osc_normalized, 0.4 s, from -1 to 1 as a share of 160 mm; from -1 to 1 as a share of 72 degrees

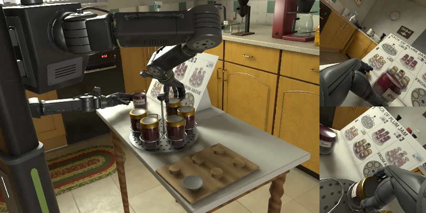R 452 -181 112, -2 -2 -100, 99 13 -2, 59, tips 14 6 105, 18 76 106, 3 78 106, -10 74 103, -23 74 92. L 465 93 56, 49 -85 -18, -87 -50 0, 81, tips 13 11 103, 17 -86 105, 3 -90 105, -10 -90 102, -24 -88 86. Base. Camera -354 -848 532, 68 62 -39, 65 -75 -7

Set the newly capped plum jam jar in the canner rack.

[0.000, 0.000, -0.036, 0.000, 0.000, 0.000, -0.08, 0.000, 0.000, 0.000, 0.000, 0.000, 0.000, 0.000, 0.000, 0.000, 0.000, 0.000, 0.000, 0.000, 0.000, 0.000, 0.000, 0.000, 0.000, 0.000, 0.000, 0.000, -1.00, 0.000, 0.000, 0.000, 0.000, 0.000, 0.000, 0.000, 0.000, 0.000, 0.000, 0.000, 0.000, 0.000, 0.000, 0.000, 0.000, 0.000, 0.000]
